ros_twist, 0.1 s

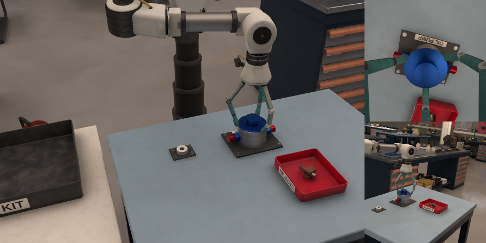R 589 -25 72, 0 0 -100, 32 95 0, 80, tips 0 -45 198, 41 23 199, -40 25 199. Camera 1407 -541 730, -78 28 -56, 36 93 -4

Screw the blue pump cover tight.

twist: {linear: {x: 0.000, y: 0.000, z: 0.000}, angular: {x: -0.04, y: 0.00, z: -1.09}}
gripper: {position: 0.065}
thumb: {thumb_x: 0.000, thumb_y: 0.000, thumb_z: 0.000}
index: {index_x: 0.000, index_y: 0.000, index_z: 0.000}
middle: {middle_x: 0.000, middle_y: 0.000, middle_z: 0.000}
